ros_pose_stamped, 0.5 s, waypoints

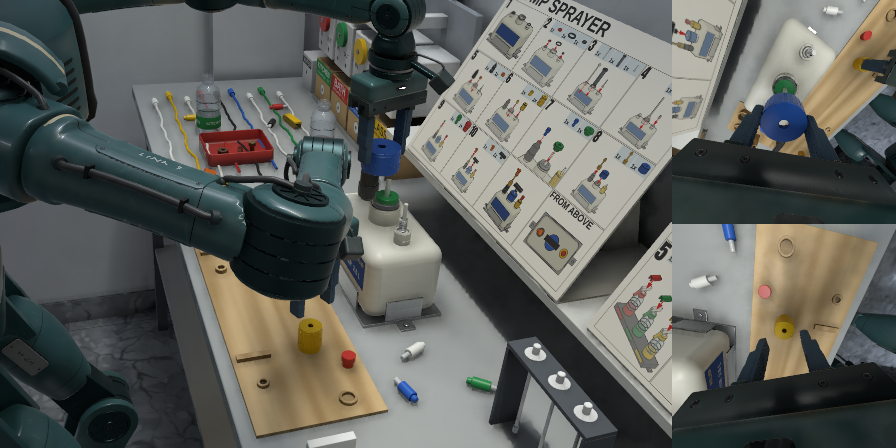R 417 -159 82, 0 0 -100, -93 -38 0, 44. L 569 -10 225, 0 2 -100, -95 -30 -1, 57. Base. Camera 119 -933 689, 33 80 -50, 94 -35 7
right_pose: {position: {x: 0.4165, y: -0.1590, z: 0.0818}, orientation: {x: 0.831, y: -0.557, z: 0.000, w: 0.002}}
right_gripper: {position: 0.0440}
left_pose: {position: {x: 0.5687, y: -0.0102, z: 0.2247}, orientation: {x: -0.807, y: 0.591, z: 0.003, w: 0.007}}
left_gripper: {position: 0.0571}
base: {forward: 0.0000, left: 0.0000, turn_left: 0.000}

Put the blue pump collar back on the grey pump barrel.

right_pose: {position: {x: 0.4165, y: -0.1590, z: 0.0818}, orientation: {x: 0.831, y: -0.557, z: 0.001, w: 0.002}}
left_pose: {position: {x: 0.5735, y: -0.0204, z: 0.2224}, orientation: {x: -0.806, y: 0.591, z: 0.003, w: 0.007}}
left_gripper: {position: 0.0487}
